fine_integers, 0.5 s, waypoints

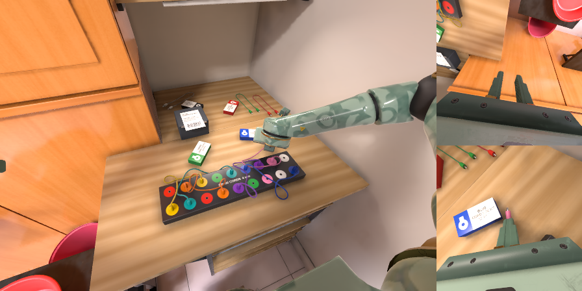R 537 -366 21, 48 -38 -79, -61 -79 0, 0. L 452 273 266, 50 0 -87, 0 100 0, 26. Base. Head -20 47. Camera 180 -28 482, 64 -24 -73, -34 -94 0
53714,-36616,2113,26363,-9009,9047,0,45210,27345,26595,56,26220,48,2567,0,0,0,-3509,8161

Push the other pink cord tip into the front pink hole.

53525,-35965,2374,25910,-12717,6247,1600,45193,27355,26601,55,26219,42,2567,3,-2,0,-3509,8161
